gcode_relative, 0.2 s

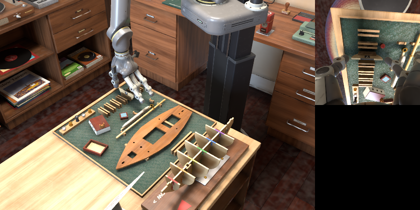R 475 2 878, -1 2 -100, -39 92 2, 104, tips 0 -66 176, 30 124 157, 0 62 178, -30 124 157. Base. Camera 888 1158 1806, -34 -69 -64, -89 46 -2

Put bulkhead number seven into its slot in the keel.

G91 G1 X0.0 Y0.0 Z-4.6 A0.0 B0.0 C0.0 S103.4
M100 (middle) 0.0 2.4 0.0
M100 (ring) 0.0 0.2 -0.9
